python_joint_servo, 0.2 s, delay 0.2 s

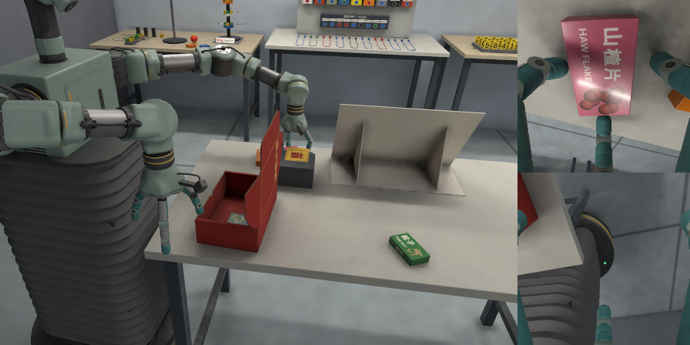R joints 123 48 -124 119 -101 87 -16, 425 -250 938, 0 0 -100, -60 -80 0, 142, tips 0 -82 146, 71 41 147, -71 41 147. L joints 91 43 -112 53 -101 87 -141, 601 433 801, 0 0 -100, -55 -83 0, 83, tips 0 56 147, 39 -23 146, -41 -24 147. Torso joints 297. Base. Camera 771 -877 1469, -19 84 -50, 97 23 1
right.servo_j([2.143, 0.845, -2.159, 2.078, -1.755, 1.523, -0.283])
right.gripper.move(0.142)
right.move_thumb(0.000, -0.082, 0.146)
right.move_index(0.071, 0.041, 0.147)
right.move_middle(-0.071, 0.041, 0.147)
left.servo_j([1.587, 0.742, -1.963, 0.926, -1.763, 1.514, -2.454])
left.gripper.move(0.083)
left.move_thumb(0.000, 0.056, 0.147)
left.move_index(0.039, -0.023, 0.146)
left.move_middle(-0.041, -0.024, 0.147)
torso.move(0.297)
base.move(0.000, 0.000, 0.000)

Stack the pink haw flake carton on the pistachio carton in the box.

right.move_index(0.071, 0.041, 0.146)
right.move_middle(-0.071, 0.041, 0.146)
left.gripper.move(0.074)
left.move_index(0.033, -0.019, 0.146)
left.move_middle(-0.035, -0.019, 0.147)
